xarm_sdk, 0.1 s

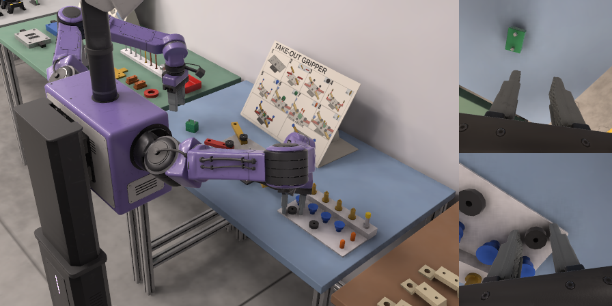R 435 -325 871, 0 0 -100, -69 72 0, 38. L 444 242 971, 1 0 -100, -91 -42 0, 40. Base. Camera -562 -1171 1938, 55 62 -56, 75 -66 1
right.set_servo_cartesian([434.7, -324.7, 871.1, -180.0, -0.2, -136.2])
right.set_gripper_position(344)
left.set_servo_cartesian([444.0, 242.1, 970.7, -179.7, -0.2, -65.4])
left.set_gripper_position(364)
base.move(0.0, 0.0, 0.0)

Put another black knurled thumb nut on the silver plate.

right.set_servo_cartesian([434.7, -324.7, 871.3, -180.0, -0.2, -135.7])
right.set_gripper_position(1)
left.set_servo_cartesian([444.1, 242.2, 970.8, -179.8, -0.2, -65.4])
base.move(0.2, 0.0, 0.0)
